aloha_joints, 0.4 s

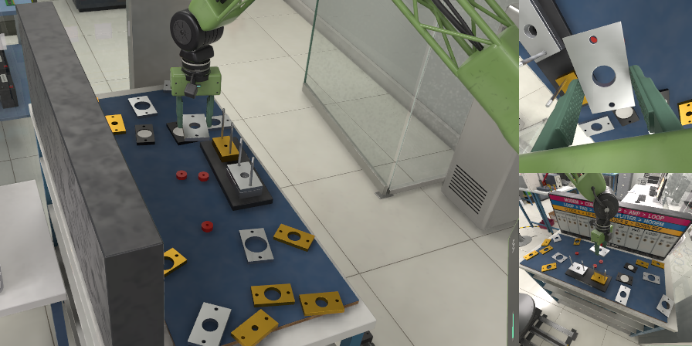R joints 15 52 89 5 42 -140, 916 -222 160, -3 7 -100, 86 51 1, 58. Torso joints 813. Base. Camera 448 895 973, 20 -76 -62, -94 -32 9
[0.270, 0.907, 1.559, 0.086, 0.728, -2.442, 0.55, 0.813, 0.000, 0.000, 0.000]

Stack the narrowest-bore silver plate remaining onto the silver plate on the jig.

[0.298, 0.805, 1.809, 0.086, 0.596, -2.577, 0.46, 0.813, 0.000, 0.000, 0.000]
